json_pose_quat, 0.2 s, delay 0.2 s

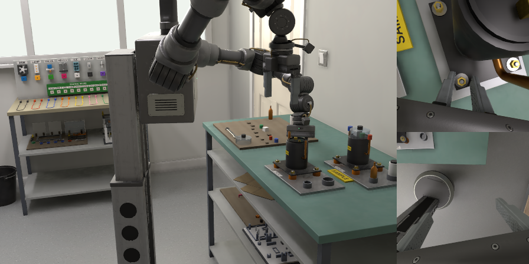R 389 -299 393, 0 0 -100, 50 -87 0, 110. L 538 171 49, -7 -33 -94, -98 19 0, 27. Base. Camera 202 -1598 666, -4 96 -28, 100 3 -3
{"right": {"position": [0.389, -0.299, 0.393], "rotation": [0.001, 0.966, 0.257, 0.001], "gripper": 0.110}, "left": {"position": [0.538, 0.171, 0.049], "rotation": [0.133, 0.625, -0.761, 0.110], "gripper": 0.027}, "base": [0.000, 0.000, 0.000]}

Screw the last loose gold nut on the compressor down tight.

{"right": {"position": [0.389, -0.301, 0.392]}, "left": {"position": [0.539, 0.169, 0.050], "rotation": [0.121, 0.708, -0.684, 0.128], "gripper": 0.010}}
